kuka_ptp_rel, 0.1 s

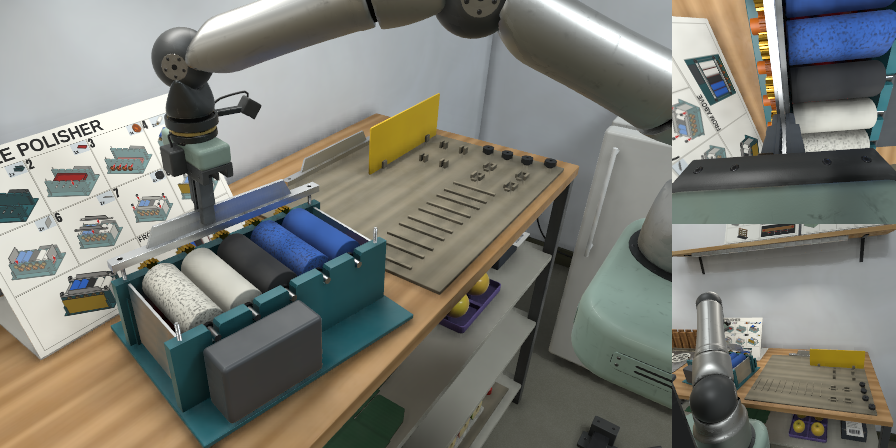R joints -30 57 4 53 -3 71 135, 627 365 996, 0 0 -100, -98 20 0, 5. Torso joints 574. Base. Camera 38 812 1408, 52 -68 -52, -79 -61 0

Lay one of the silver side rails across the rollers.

PTP_REL {A1 0.03, A2 0.00, A3 -0.01, A4 0.06, A5 0.01, A6 -0.06, A7 -0.03}
GRIP(0.5)
